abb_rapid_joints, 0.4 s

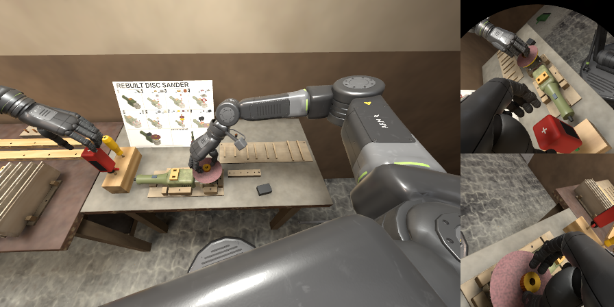R joints 84 35 -100 101 108 -49 -45, 386 -32 138, 0 -1 -100, -18 98 0, 32, tips 15 23 124, 23 70 126, 6 70 125, -10 40 66, -22 39 59. L joints 72 44 -52 62 104 -109 -89, 494 319 251, 0 0 -100, 35 94 0, 62, tips 15 -8 124, 21 -85 125, 4 -86 125, -12 -86 122, -28 -88 109. Torso joints 358. Base. Head -17 53. Camera 66 -21 640, 56 -18 -81, -30 -95 0
T_ROB_R: MoveAbsJ [83.7,35.3,-100.2,101.4,107.7,-48.5,-45.3], vmax, fine, tool0;
T_ROB_R: g_MoveTo 31.9;
T_ROB_R: Set_thumb [14.9,23.3,124.2];
T_ROB_R: Set_index [23.5,70.2,125.5];
T_ROB_R: Set_middle [6.0,70.2,125.3];
T_ROB_R: Set_ring [-9.8,40.0,65.9];
T_ROB_R: Set_little [-21.7,39.3,59.1];
T_ROB_L: MoveAbsJ [72.5,44.4,-51.7,61.6,104.5,-108.6,-89.3], vmax, fine, tool0;
T_ROB_L: g_MoveTo 62.4;
T_ROB_L: Set_thumb [15.5,-8.1,124.4];
T_ROB_L: Set_index [20.7,-85.5,125.3];
T_ROB_L: Set_middle [4.0,-85.5,125.0];
T_ROB_L: Set_ring [-12.3,-85.7,121.8];
T_ROB_L: Set_little [-28.0,-88.0,109.2];
Set_torso [357.6];
Set_base [0.0,0.0,0.0];
Set_head [-17.4,53.5];

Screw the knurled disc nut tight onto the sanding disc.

T_ROB_R: MoveAbsJ [80.3,20.5,-94.6,80.1,119.2,-83.1,-96.7], vmax, fine, tool0;
T_ROB_R: g_MoveTo 32.0;
T_ROB_R: Set_thumb [14.9,24.1,124.4];
T_ROB_R: Set_index [23.5,69.9,125.7];
T_ROB_R: Set_middle [6.0,70.3,125.4];
T_ROB_R: Set_ring [-9.8,39.9,66.3];
T_ROB_R: Set_little [-21.3,38.5,58.4];
T_ROB_L: MoveAbsJ [72.5,44.5,-51.7,61.7,104.5,-108.6,-89.2], vmax, fine, tool0;
T_ROB_L: g_MoveTo 62.3;
T_ROB_L: Set_thumb [15.5,-8.2,124.4];
T_ROB_L: Set_index [20.9,-86.1,125.0];
T_ROB_L: Set_middle [4.1,-86.0,124.8];
T_ROB_L: Set_ring [-12.3,-85.9,121.8];
T_ROB_L: Set_little [-27.7,-87.3,109.0];
Set_base [-0.1,0.1,0.0];
